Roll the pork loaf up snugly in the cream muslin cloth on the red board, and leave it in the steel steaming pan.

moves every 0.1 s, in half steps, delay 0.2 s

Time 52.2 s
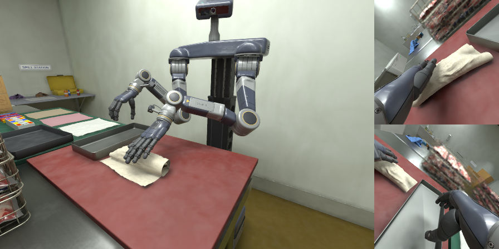C518 R425553446490598485444482419076t515501624i521592625m504592625r487592621l472594607e492563491 L466575390496599485555515582029t555396574i527357597m504347602r482356598l460377585e560550415

hold
hold
hold
hold
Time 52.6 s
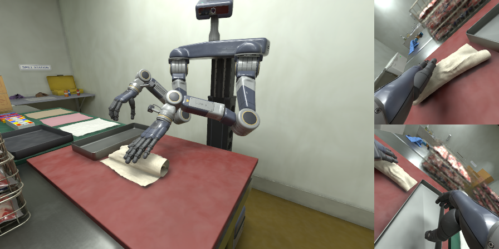C518 R425553446490598485444482419076t515501624i521592625m504592625r487592621l472594607e492563491 L467575390496599485555514582029t555396574i527357597m504347602r482356598l460377585e560550415

hold
hold
hold
hold
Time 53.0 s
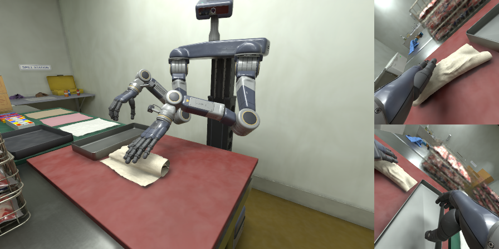C518 R425553446490598485444482419076t515501624i521592625m504592625r487592621l472594607e492563491 L467575390496599485555514582029t555396574i527357597m504347602r482356598l460377585e560550415

hold
hold
L502502501
L500512500500504500500
